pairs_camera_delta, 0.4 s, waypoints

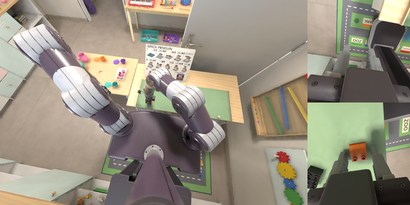R -35 -6 934, 0 37 93, -21 91 -36, 50. L -335 -25 749, 0 36 93, 99 16 -6, 36. Base. Camera 898, 0 -36 -93

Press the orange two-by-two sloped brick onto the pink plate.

R: position x=+0 y=+0 z=+0 rotation rx=+0.0 ry=+0.2 rz=+0.5 grip=-40 | L: position x=+0 y=+0 z=+0 | base forward=+0 left=+0 turn_left=+0.0
